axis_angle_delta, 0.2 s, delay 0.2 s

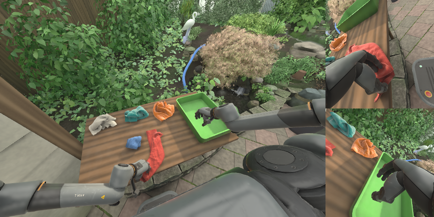R 440 -399 174, 0 0 -100, 100 0 0, 45, tips 16 16 124, 26 77 125, 6 78 125, -15 78 121. L 302 36 26, -8 17 -98, -50 84 19, 44, tips 17 -17 124, 26 -78 124, 6 -77 124, -15 -75 121. Base. Camera 124 -27 745, 64 -23 -73, -33 -94 0

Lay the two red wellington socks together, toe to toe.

right position: 0.0 0.0 0.0; gripper: 4.5; thumb: 0.0 0.0 0.0; index: 0.0 0.0 0.0; middle: 0.0 0.0 0.0; ring: 0.0 0.0 0.0
left position: 0.5 -0.4 -0.1; rotation: 0.55 0.35 -0.75 5.3; gripper: 3.1; thumb: 0.0 -0.7 0.0; index: 0.0 0.7 0.0; middle: 0.0 0.7 0.0; ring: 0.0 0.9 0.0
base: 0.0 0.0 0.0
